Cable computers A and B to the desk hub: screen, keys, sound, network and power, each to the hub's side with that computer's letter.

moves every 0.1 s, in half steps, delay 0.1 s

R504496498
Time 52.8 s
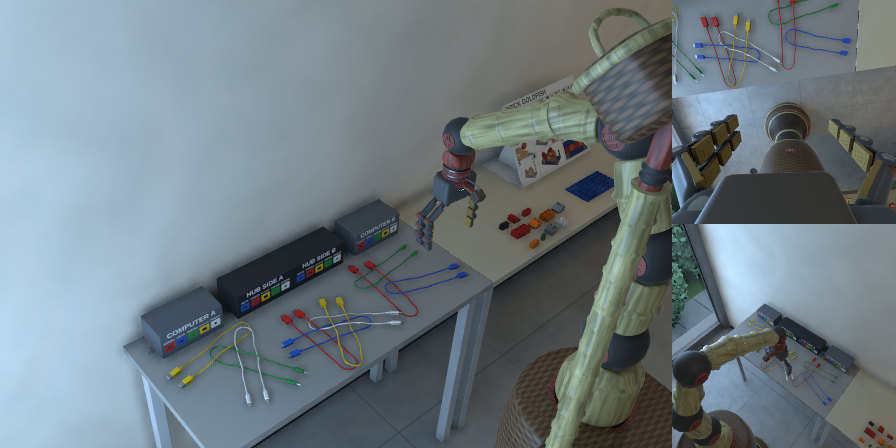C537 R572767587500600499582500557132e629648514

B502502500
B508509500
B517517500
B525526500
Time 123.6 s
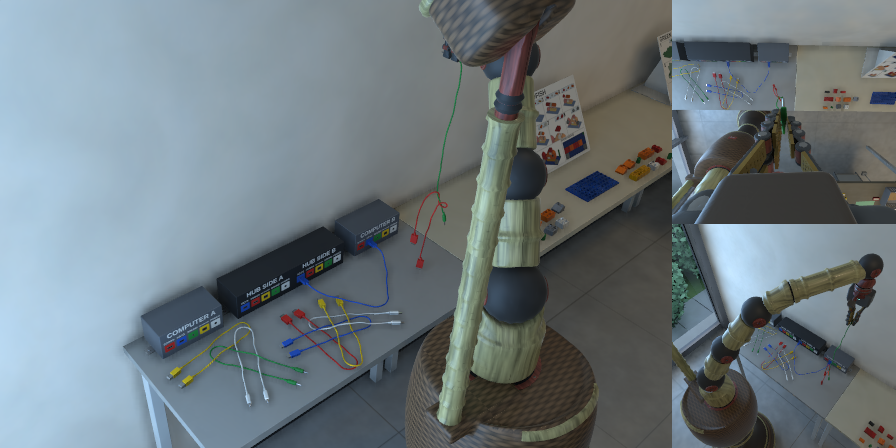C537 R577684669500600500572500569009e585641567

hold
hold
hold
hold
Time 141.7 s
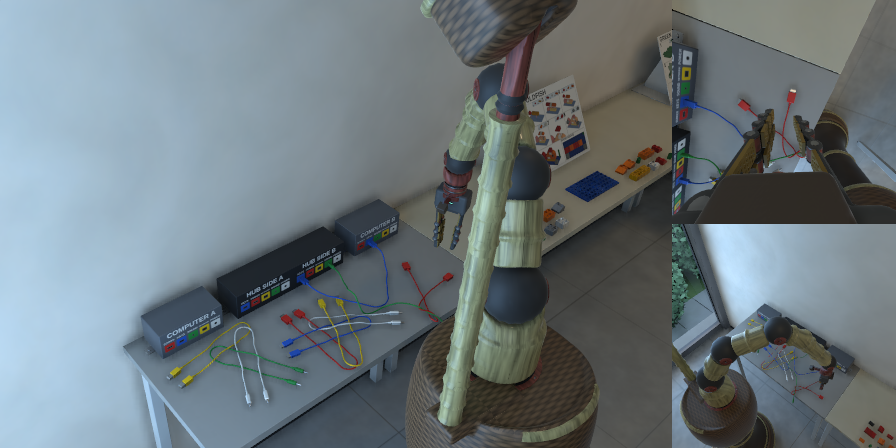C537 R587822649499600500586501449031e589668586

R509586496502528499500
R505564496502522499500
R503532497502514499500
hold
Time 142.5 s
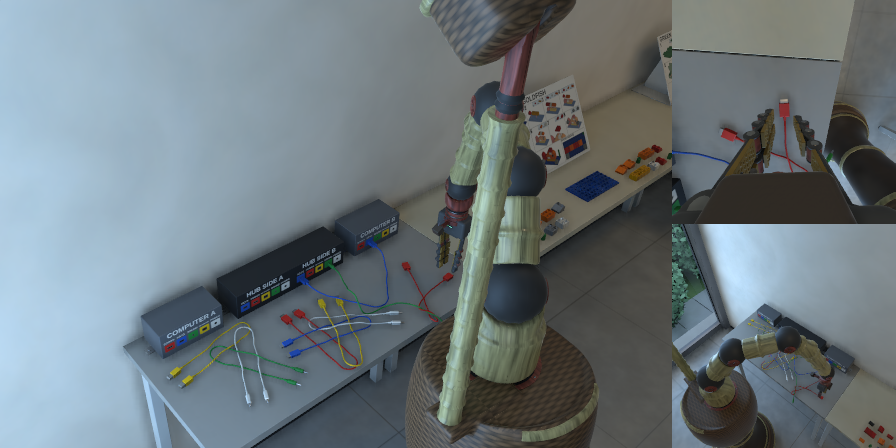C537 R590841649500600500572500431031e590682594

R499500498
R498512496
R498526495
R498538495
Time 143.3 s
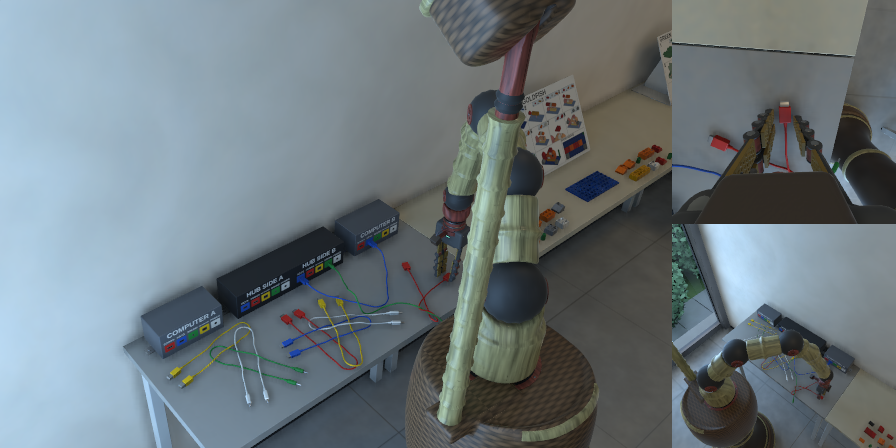C537 R590851648500600499572500431031e590689597

hold
hold
R499498498500500500481
R499498498
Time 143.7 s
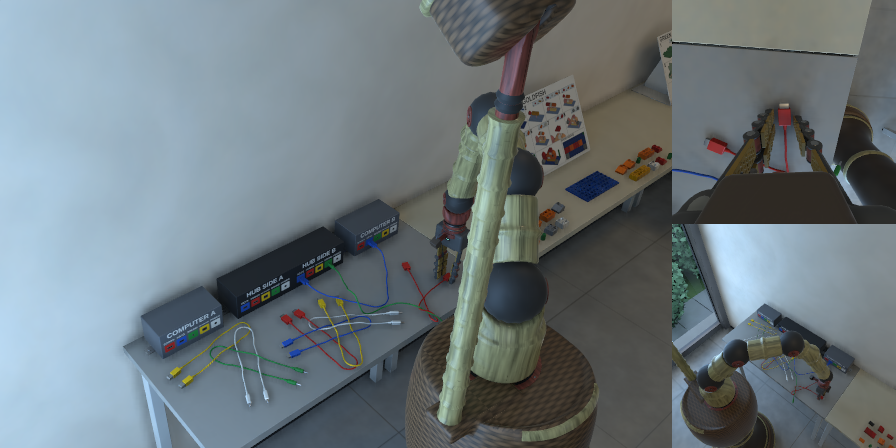C537 R590852648500600500572500431031e590690598

hold
hold
hold
hold
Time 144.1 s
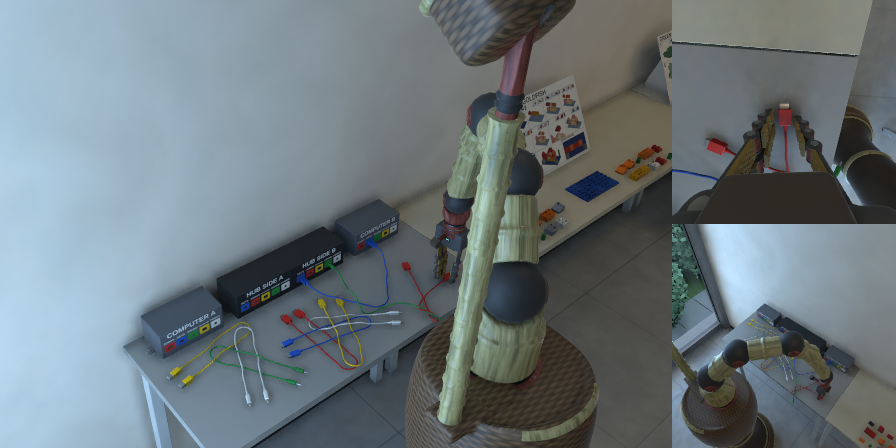C537 R590852648500600500572500431030e590690598

hold
hold
hold
hold
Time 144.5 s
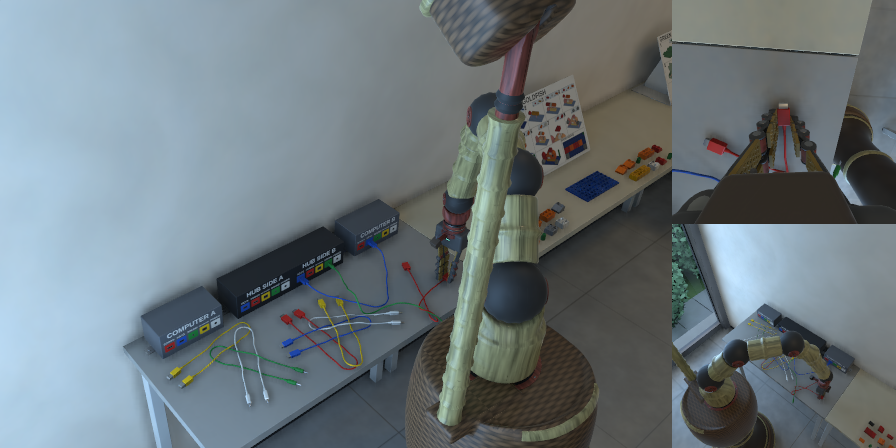C537 R590852648500600500572500431019e590690598

R499496498500500500490
Re500500509
hold
hold
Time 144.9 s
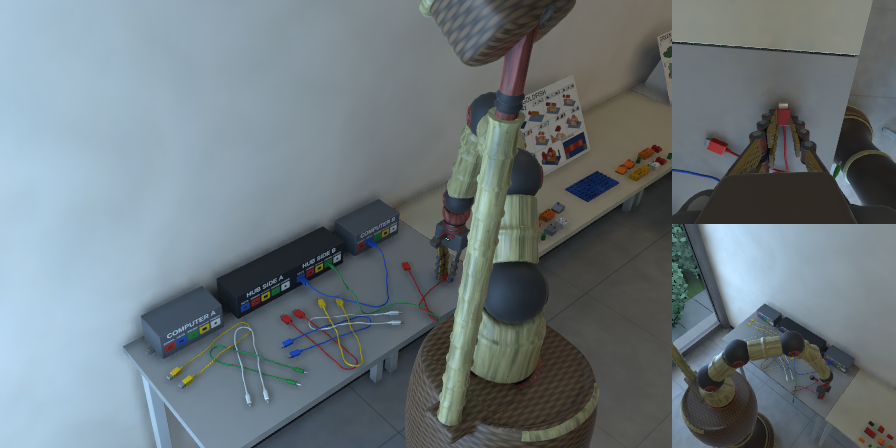C537 R590852648500600499572500431019e590690598

hold
hold
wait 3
R498496496
hold
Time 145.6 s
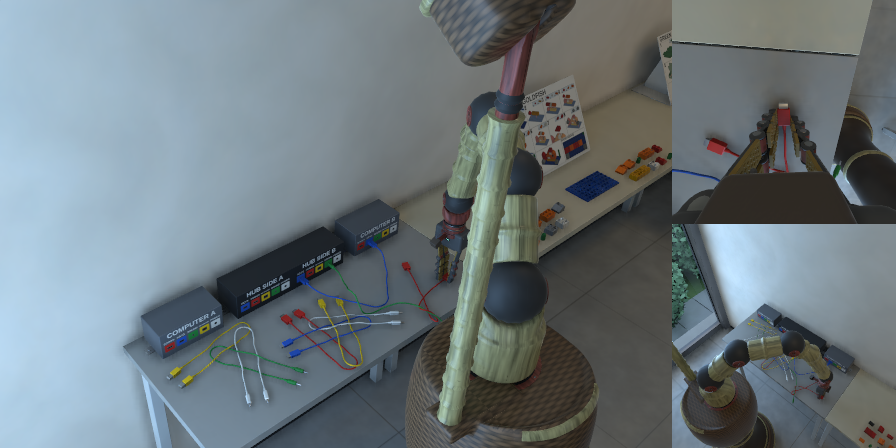C537 R590852648500600499572500431019e590690598

hold
hold
R497472497
R490448498
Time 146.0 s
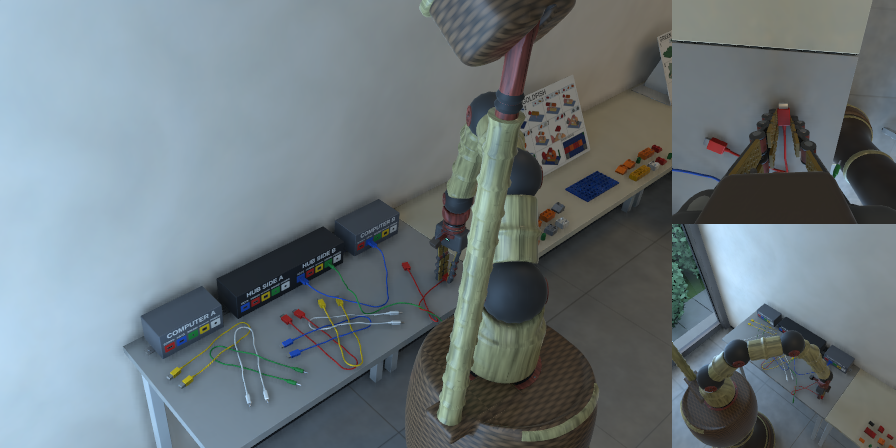C537 R590852648500600499572500431019e590690598

R475420509
R465408515500502500500
R461392526
R463388521500504500500
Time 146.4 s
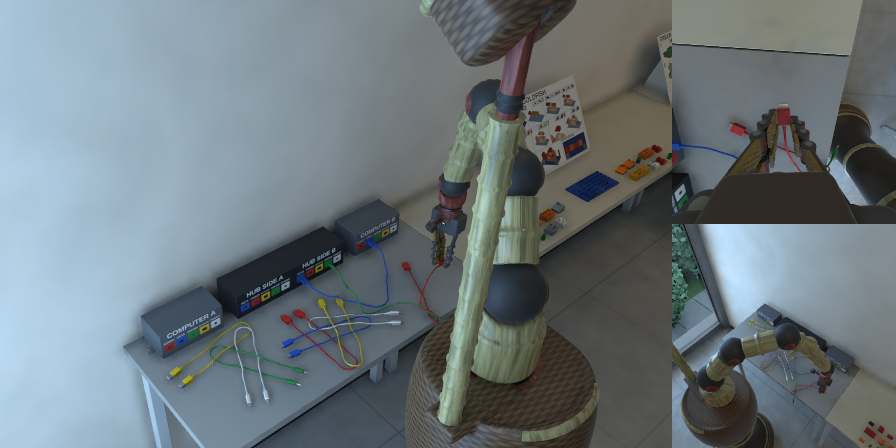C537 R585837651500600500572500430019e587680594

R470386517500506500500
R477384512498510501500
R478382510498510501500
R478380510498510501500
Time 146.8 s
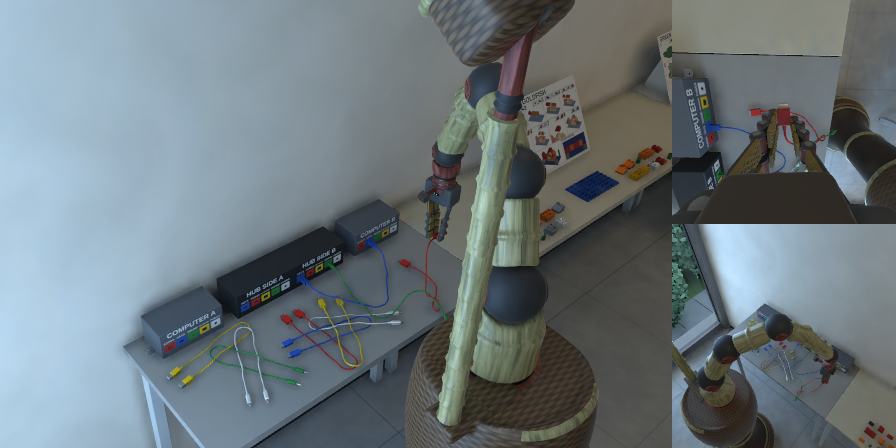C537 R579814655500600500568500427019e584667586

R478382510500510500500
R478382510500510500500
R478382510500510500500
R478382510498510501500
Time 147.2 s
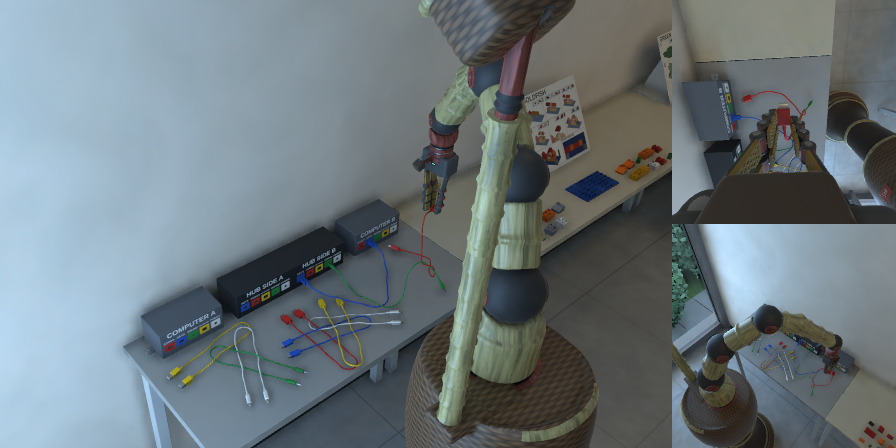C537 R575791657500600501563500423019e583656576

R479382511498510501500
R478382510498510501500
R476382510500508500500
R476382510500508500500
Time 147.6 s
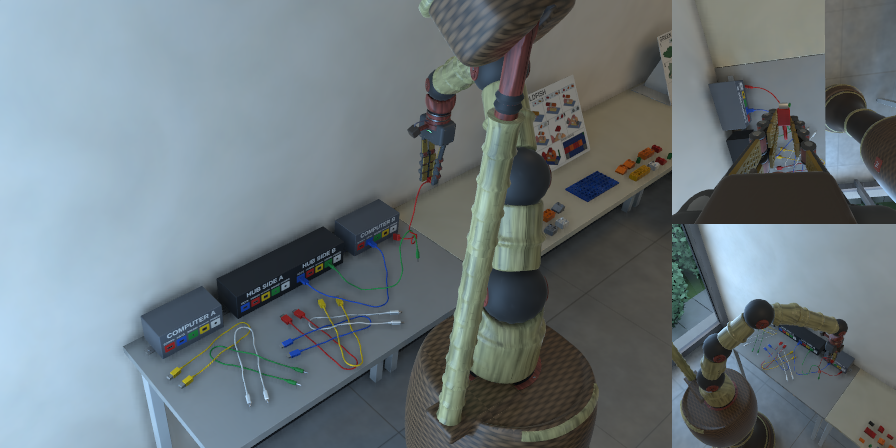C537 R570768660500600500558500418019e582648569

R477382508500510500500
R478382510500510500500
R478382510500510500500
R478384510500510500500
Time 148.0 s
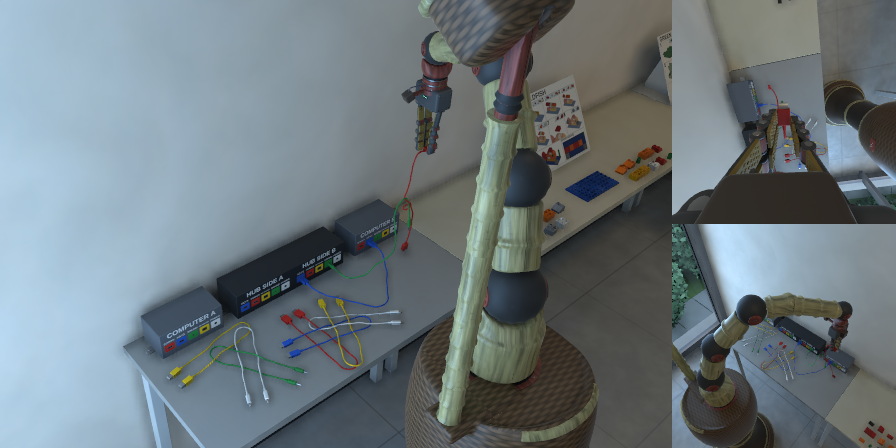C537 R566745662500600501553500415019e581642563

R480388509500510500500
R481398506498508501500
R485414505498506501500
R488434503500506500500
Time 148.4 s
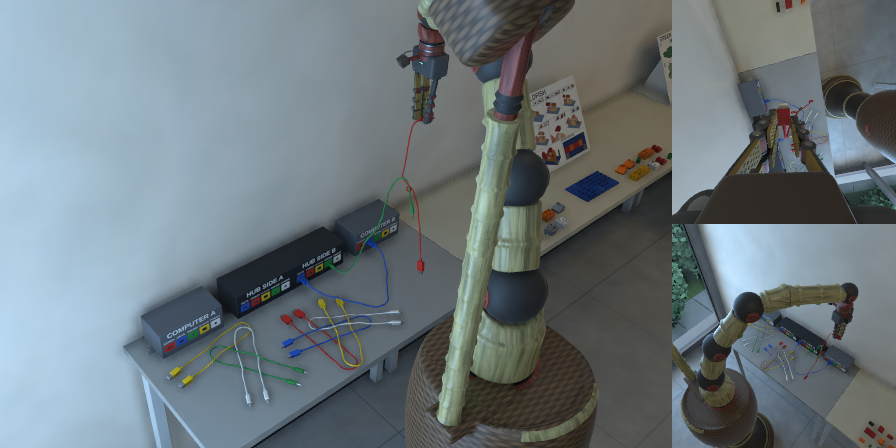C537 R562724664500600500547500412019e580640561

R494460501
hold
hold
hold
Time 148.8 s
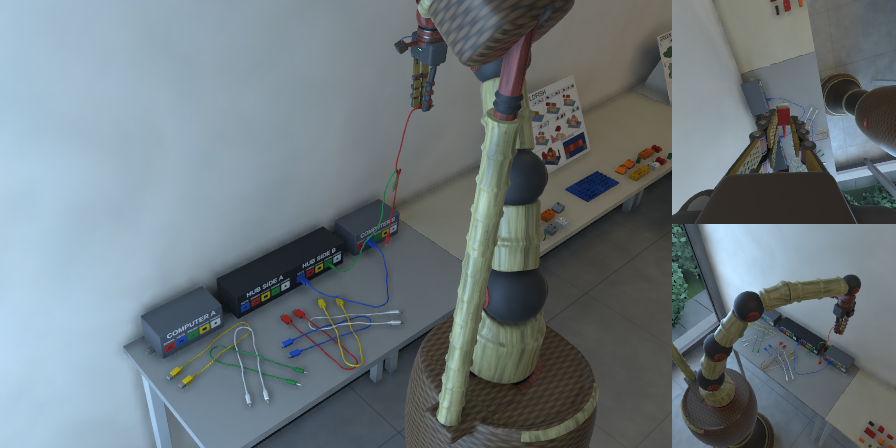C537 R561718665500600500545500411019e579639561

hold
hold
R498498495
hold
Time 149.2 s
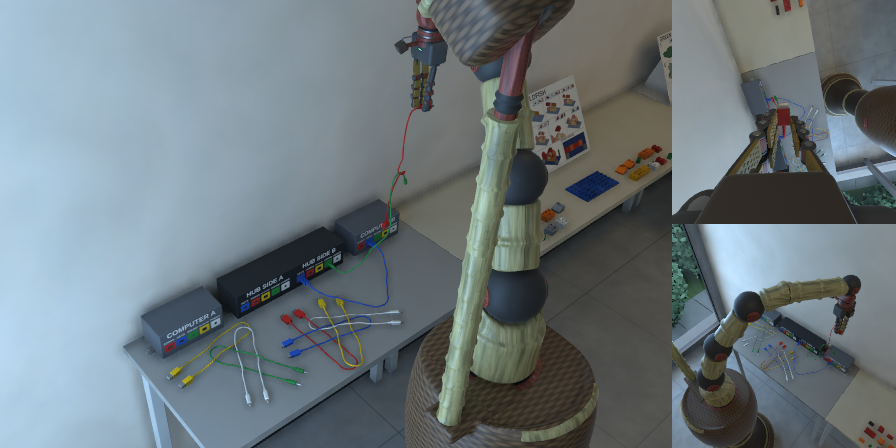C537 R561718665500600500545500411019e579639561

hold
hold
hold
hold
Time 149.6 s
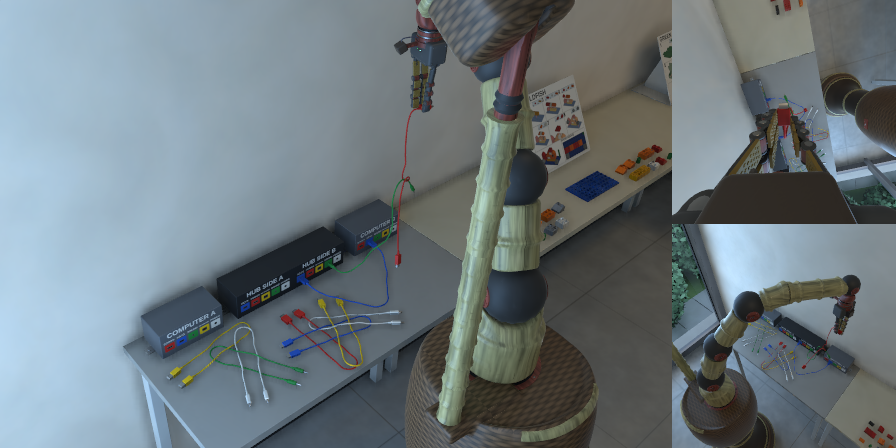C537 R560718665500600500546500411019e579639561

hold
hold
hold
hold
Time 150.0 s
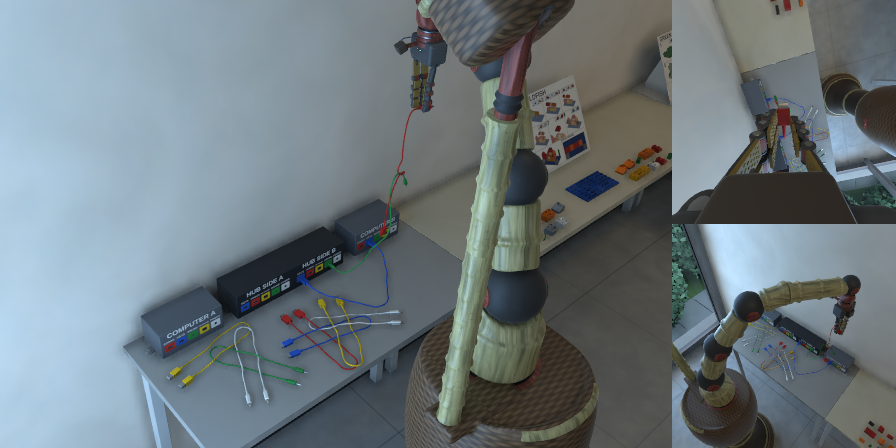C537 R560718665500600500546500411019e579639561

hold
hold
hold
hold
